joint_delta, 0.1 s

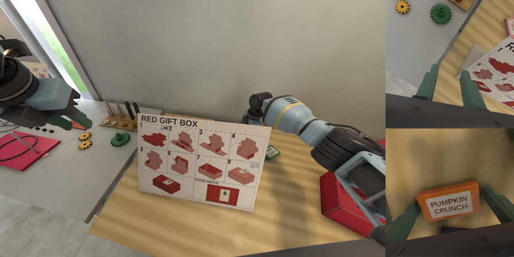R joints 99 31 -74 48 75 -84 109, 658 -346 18, 2 2 -100, -100 8 -1, 106. L joints 126 55 -68 124 89 -104 70, 456 246 316, 39 2 -92, 4 -100 0, 35. Torso joints 407. Base. Camera 196 -8 518, 73 -7 -68, -10 -100 0

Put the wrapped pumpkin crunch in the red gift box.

R500500500500500500500498 B500500500
